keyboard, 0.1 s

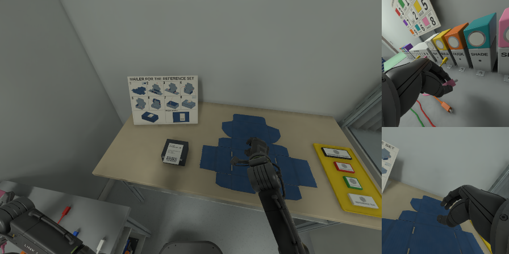R 232 498 337, -2 85 52, 48 -45 76, 21, tips 12 23 104, 20 56 105, 5 56 105, -8 33 55, -18 33 50. L -600 586 39, -31 95 8, 69 17 70, 7, tips 12 -29 104, 18 -49 106, 4 -49 104, -8 -36 47, -18 -35 42. Base. Head 0 48. Camera 1513, 0 74 67, 100 0 0

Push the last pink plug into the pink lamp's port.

L> a1 f1 w11 i1 q4 x7
